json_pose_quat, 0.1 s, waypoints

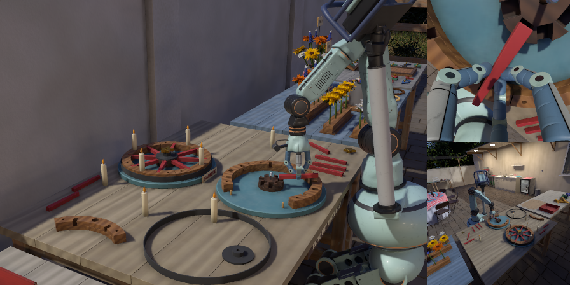R 196 200 76, -11 5 -99, 38 -92 -9, 10, tips 0 -18 146, 6 7 144, -8 7 143. Base. Camera -268 1702 753, 45 -83 -34, -88 -48 1
{"arm": {"position": [0.196, 0.200, 0.076], "rotation": [0.036, -0.979, -0.195, 0.047], "gripper": 0.010, "thumb": [0.000, -0.018, 0.146], "index": [0.006, 0.007, 0.144], "middle": [-0.008, 0.007, 0.143]}, "base": [0.000, 0.000, 0.000]}

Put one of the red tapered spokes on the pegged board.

{"arm": {"position": [0.198, 0.198, 0.072], "rotation": [0.036, -0.980, -0.191, 0.046], "gripper": 0.000, "thumb": [0.000, -0.009, 0.143], "index": [0.003, 0.000, 0.141], "middle": [-0.005, 0.002, 0.141]}, "base": [0.000, 0.000, 0.001]}
